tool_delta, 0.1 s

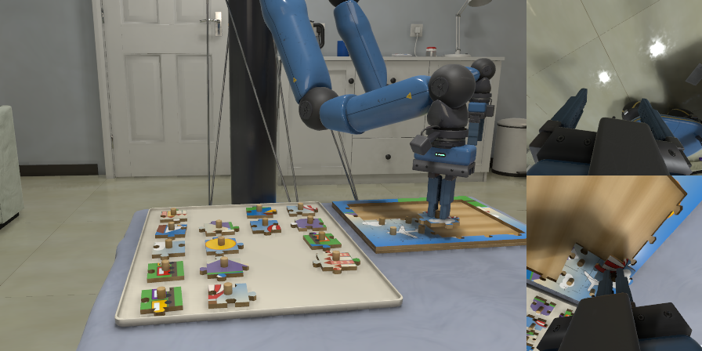R 321 264 818, -1 100 0, 80 1 -60, 11. L 700 249 1533, 0 100 0, -53 0 -85, 94. Base. Camera 322, 0 24 97, 100 0 0

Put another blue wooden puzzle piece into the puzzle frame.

R522512504500501500489 B500500500
